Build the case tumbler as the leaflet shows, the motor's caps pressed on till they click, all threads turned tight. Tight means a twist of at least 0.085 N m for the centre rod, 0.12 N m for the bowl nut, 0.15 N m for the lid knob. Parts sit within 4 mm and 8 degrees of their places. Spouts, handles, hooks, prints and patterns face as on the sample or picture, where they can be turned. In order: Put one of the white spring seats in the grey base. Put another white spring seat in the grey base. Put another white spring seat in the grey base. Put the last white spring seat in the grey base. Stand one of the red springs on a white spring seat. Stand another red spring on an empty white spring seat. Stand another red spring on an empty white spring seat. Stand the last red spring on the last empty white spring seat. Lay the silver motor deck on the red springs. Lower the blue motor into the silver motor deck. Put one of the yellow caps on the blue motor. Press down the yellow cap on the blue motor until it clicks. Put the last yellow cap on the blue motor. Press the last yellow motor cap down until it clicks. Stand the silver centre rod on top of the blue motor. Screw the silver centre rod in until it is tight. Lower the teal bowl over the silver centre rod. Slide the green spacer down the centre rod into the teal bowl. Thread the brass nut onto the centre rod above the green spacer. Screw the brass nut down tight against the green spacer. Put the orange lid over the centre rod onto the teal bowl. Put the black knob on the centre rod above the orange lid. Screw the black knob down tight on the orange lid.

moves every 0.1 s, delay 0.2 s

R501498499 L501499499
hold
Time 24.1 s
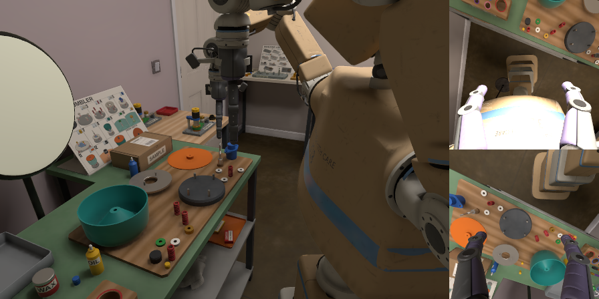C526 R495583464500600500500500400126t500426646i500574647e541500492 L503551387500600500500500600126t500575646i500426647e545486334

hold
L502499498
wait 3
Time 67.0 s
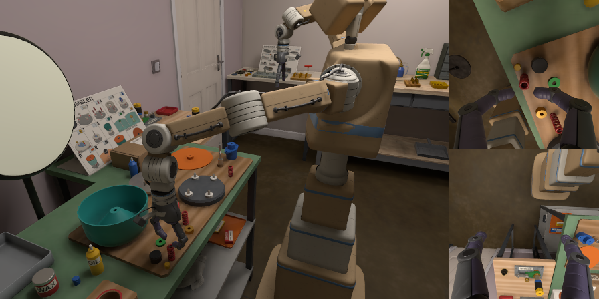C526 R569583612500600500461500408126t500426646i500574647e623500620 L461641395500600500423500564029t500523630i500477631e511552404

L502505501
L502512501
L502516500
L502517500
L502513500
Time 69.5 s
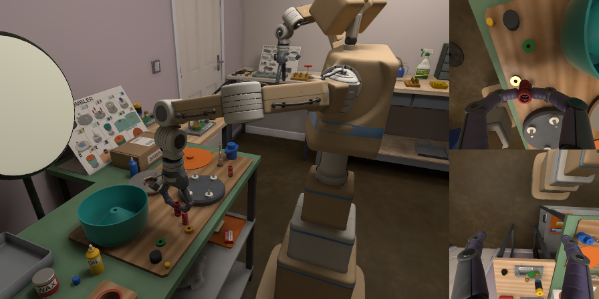C526 R569583612500600500461500408126t500426646i500574647e623500620 L463634429500600499417500555015t500517629i500485630e509545410

L505497552500494500500
L505497546501495500500
L504495537501496500500
L503498526
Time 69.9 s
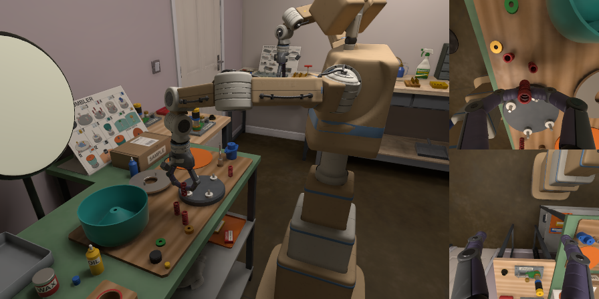C526 R569583612500600500461500408126t500426646i500574647e624500620 L465632452500600499412500547015t500517629i500485630e505544423

L502498515501498500500
L502498507e499497508
hold
hold
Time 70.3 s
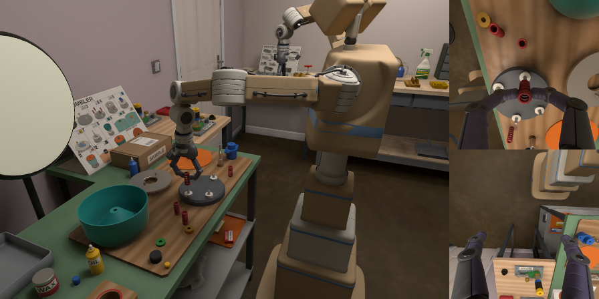C526 R569583612500600500461500408126t500426646i500574647e624500620 L465632462500600500410500544015t500517629i500485630e503543429

hold
hold
hold
L501499498
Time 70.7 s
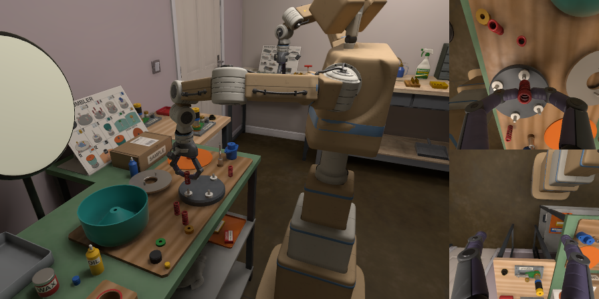C526 R569583612500600500461500408126t500426646i500574647e623500621 L465632463500600500410500544015t500517629i500485630e503543429

L500499497
hold
L501498499
hold
hold
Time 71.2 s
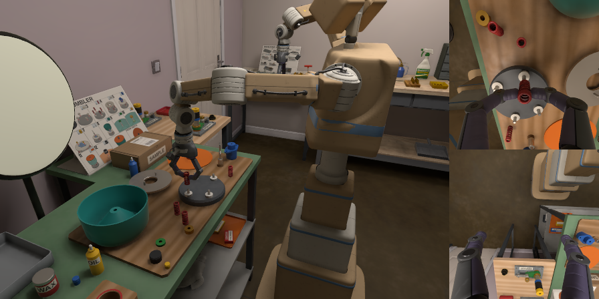C526 R569583612500600500461500408126t500426646i500574647e623500621 L465632462500600500410500544015t500517629i500485630e503543429

L502504499499500500500
L502509499
L502511499
L502511499
L502511499
